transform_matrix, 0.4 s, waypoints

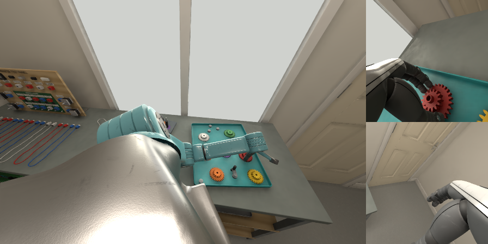R 459 -111 506, 0 0 -100, 100 0 0, 96, tips 15 -12 123, 21 106 124, 4 106 125. L 526 319 26, 0 0 -100, -77 -64 0, 49, tips 15 -15 124, 24 -79 125, 7 -79 125. Base. Head 71 42. Camera 93 79 577, 24 71 -66, 95 -32 0
right matrix: 0.000 1.000 -0.001 0.459 1.000 0.000 0.000 -0.111 0.000 -0.001 -1.000 0.506; gripper: 0.096; thumb: 0.015 -0.012 0.123; index: 0.021 0.106 0.124; middle: 0.004 0.106 0.125
left matrix: 0.637 -0.771 -0.002 0.526 -0.771 -0.637 -0.003 0.319 0.001 0.004 -1.000 0.026; gripper: 0.049; thumb: 0.015 -0.015 0.124; index: 0.024 -0.079 0.125; middle: 0.007 -0.079 0.125
base: 0.000 0.000 0.000
head: 1.243 0.727

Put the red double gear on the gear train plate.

left matrix: 0.637 -0.771 -0.001 0.526 -0.771 -0.637 -0.003 0.319 0.002 0.003 -1.000 0.025; gripper: 0.039; thumb: 0.015 -0.023 0.124; index: 0.024 -0.072 0.125; middle: 0.007 -0.072 0.125
